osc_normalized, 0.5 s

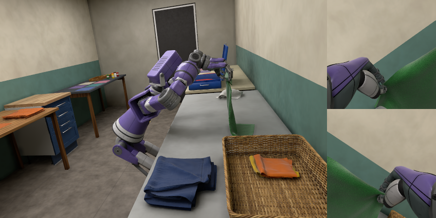R 602 -195 352, 45 4 -89, 89 0 45, 2, tips 14 41 123, 19 58 126, 3 58 126, -12 51 122. L 601 31 353, 46 0 -89, -89 0 -46, 0, tips 17 -42 123, 21 -56 126, 4 -53 125, -12 -49 121. Base. Camera 542 -1567 608, -23 93 -28, 97 20 -12

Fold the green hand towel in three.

[-0.053, -0.003, -0.045, 0.002, 0.019, 0.001, 1.00, 0.000, 0.000, 0.000, 0.000, 0.000, 0.000, 0.000, 0.000, 0.000, 0.000, 0.000, 0.000, -0.045, 0.001, -0.042, -0.008, 0.011, 0.000, 1.00, 0.000, 0.000, 0.000, 0.000, 0.000, 0.000, 0.000, 0.000, 0.000, 0.000, 0.000, 0.000, 0.000, 0.000, 0.000]
